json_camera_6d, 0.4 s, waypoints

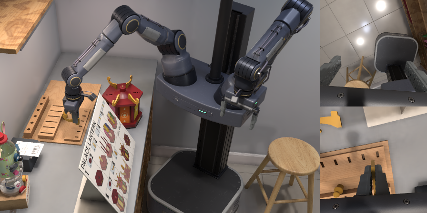R -364 57 1807, -5 79 62, -19 60 -78, 5. L 286 48 1552, -5 78 62, -82 -39 43, 110. Base. Camera 1292, 5 -78 -62
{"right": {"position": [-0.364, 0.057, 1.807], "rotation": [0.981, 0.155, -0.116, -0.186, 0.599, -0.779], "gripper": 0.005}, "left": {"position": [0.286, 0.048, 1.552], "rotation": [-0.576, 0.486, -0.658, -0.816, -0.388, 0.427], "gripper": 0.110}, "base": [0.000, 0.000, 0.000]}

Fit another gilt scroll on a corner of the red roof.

{"right": {"position": [-0.331, -0.009, 1.804], "rotation": [0.817, 0.389, -0.426, -0.575, 0.487, -0.658], "gripper": 0.000}, "left": {"position": [0.286, 0.048, 1.551], "rotation": [-0.576, 0.485, -0.658, -0.816, -0.388, 0.428], "gripper": 0.110}, "base": [0.000, 0.000, 0.000]}
